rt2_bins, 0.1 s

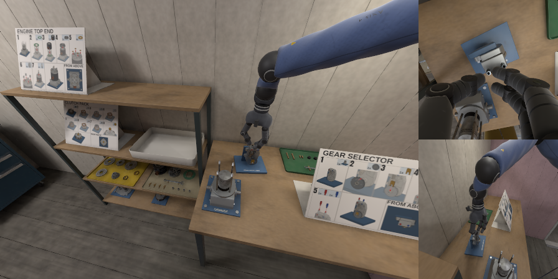R 714 -44 1011, 0 1 -100, -25 -97 -1, 10, tips 0 -16 177, 15 16 179, -15 16 178. Base. Camera 140 19 1452, 76 21 -62, 27 -96 0

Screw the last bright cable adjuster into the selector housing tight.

0 128 127 125 128 128 160 252 128 130 128 128 126 128 128 126 128 128 128 128
